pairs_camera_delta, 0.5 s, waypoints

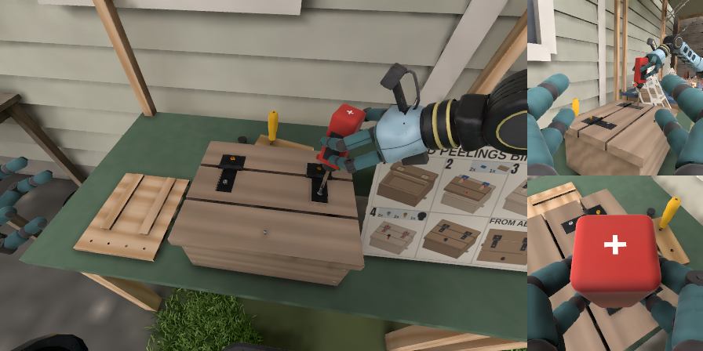R 131 -58 406, -61 3 79, 62 -60 50, 35, tips 19 -26 130, 19 26 131, -19 26 131, -19 -26 131. L -340 26 332, 85 -52 5, 45 68 -58, 80, tips 19 48 131, 19 -48 131, -19 -48 131, -19 48 131. Base. Head 8 49. Camera 582, 0 -66 -76

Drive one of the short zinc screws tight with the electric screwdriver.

R: position x=+0 y=+3 z=+3 rotation rx=-0.5 ry=+0.1 rz=-0.1 grip=-15 thumb thumb_x=+0 thumb_y=+22 thumb_z=-8 index index_x=+0 index_y=-35 index_z=-16 middle middle_x=+0 middle_y=-35 middle_z=-16 ring ring_x=+0 ring_y=+34 ring_z=-15 | L: position x=+0 y=+0 z=+0 grip=+1 thumb thumb_x=+0 thumb_y=+0 thumb_z=+0 index index_x=+0 index_y=+0 index_z=+1 middle middle_x=+0 middle_y=-1 middle_z=+1 ring ring_x=+0 ring_y=+1 ring_z=+0 | base forward=+0 left=+0 turn_left=+0.0
